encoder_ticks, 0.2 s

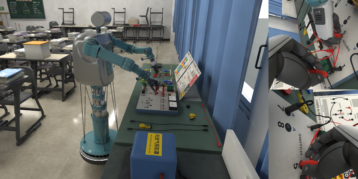R joints 75 7 -112 78 17 -51 60, 539 26 61, 36 -23 -90, 70 70 11, 14, tips 15 32 124, 24 61 125, 5 62 125. L joints 55 44 -57 102 61 -54 -35, 542 162 189, 44 12 -89, -26 97 0, 4, tips 15 -35 124, 24 -55 126, 6 -54 125. Torso joints 377. Base. Camera 568 -1644 759, -12 91 -39, 99 13 0
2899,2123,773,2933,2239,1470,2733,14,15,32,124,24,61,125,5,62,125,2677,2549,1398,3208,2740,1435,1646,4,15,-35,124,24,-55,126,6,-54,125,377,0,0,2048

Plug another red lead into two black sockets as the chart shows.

2904,2125,776,2943,2243,1464,2731,21,15,29,124,24,64,125,6,64,125,2677,2549,1398,3207,2740,1435,1645,0,17,-46,121,22,-47,123,7,-52,123,378,0,0,2048
